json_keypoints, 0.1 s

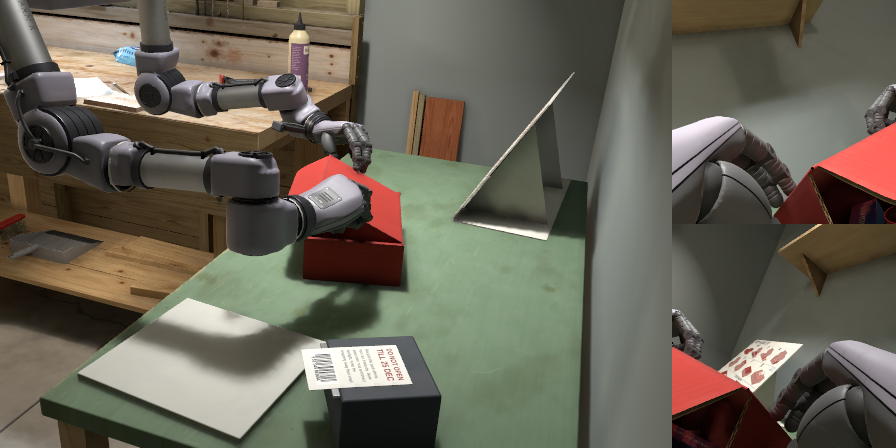R 579 -97 115, 15 73 -67, 49 53 69, 22, tips 15 28 124, 22 66 126, 5 65 126, -11 40 66, -27 37 60. L 517 132 115, 50 -55 -67, -69 21 -69, 26, tips 15 -26 125, 22 -67 125, 5 -66 126, -11 -40 66, -27 -38 59. Base. Camera 840 -1028 515, -26 88 -39, 95 31 5
{"right": {"points": [561.3, -184.8, 194.7, 568.8, -108.2, 100.3, 589.5, -85.7, 129.6], "thumb": [15.0, 28.4, 124.4], "index": [22.1, 66.0, 125.8], "middle": [5.0, 65.4, 125.5], "ring": [-11.3, 39.9, 66.1], "little": [-27.0, 37.4, 59.8]}, "left": {"points": [456.6, 197.4, 195.2, 500.8, 136.3, 99.1, 532.6, 126.8, 130.7], "thumb": [15.3, -25.6, 124.6], "index": [22.2, -66.6, 125.0], "middle": [5.0, -66.1, 125.6], "ring": [-11.3, -40.4, 65.9], "little": [-27.1, -38.0, 59.3]}, "base": [0.0, 0.0, 0.000]}

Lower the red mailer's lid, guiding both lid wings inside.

{"right": {"points": [535.3, -209.0, 206.3, 545.8, -132.8, 110.1, 571.5, -105.1, 150.9], "thumb": [15.0, 20.4, 124.4], "index": [23.1, 73.0, 125.8], "middle": [5.0, 73.4, 125.6], "ring": [-11.4, 39.9, 66.2], "little": [-27.3, 37.4, 59.9]}, "left": {"points": [462.3, 201.5, 194.2, 505.7, 138.9, 99.0, 535.5, 129.2, 128.8], "thumb": [15.3, -27.6, 124.6], "index": [22.1, -66.0, 124.8], "middle": [5.0, -65.4, 125.5], "ring": [-11.4, -40.4, 66.0], "little": [-27.4, -37.8, 58.7]}, "base": [-0.2, 0.2, 0.000]}
